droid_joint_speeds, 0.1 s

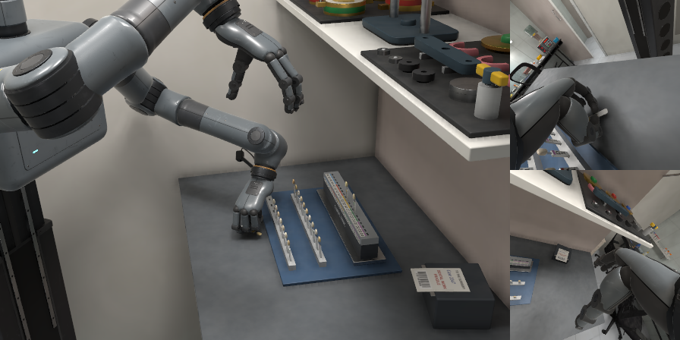R joints 97 33 -54 92 -116 102 -108, 496 95 470, 0 0 -100, 100 0 0, 96, tips 17 -13 122, 29 106 123, 6 107 125, -18 107 121. L joints -19 49 -1 107 84 -81 -91, 323 361 8, 0 0 -100, 6 100 0, 0, tips 17 -34 108, 25 -54 109, 6 -45 66, -13 -42 58. Torso joints 807. Base. Camera 890 -783 804, -38 81 -44, 91 41 -4

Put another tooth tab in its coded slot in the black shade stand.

[0.00, 0.00, 0.00, -0.01, 0.00, -0.01, -0.01, 0.00, 0.000, 0.000, 0.000, 0.000, 0.000, 0.000, 0.000, 0.000, 0.000, 0.000, 0.000, 0.000, 0.11, 0.07, -0.16, 0.01, 0.01, -0.17, -0.26, 1.00, 0.000, 0.000, 0.000, 0.000, 0.000, 0.000, 0.000, 0.000, 0.000, 0.000, 0.000, 0.000, 0.000, 0.000, 0.000, 0.00]
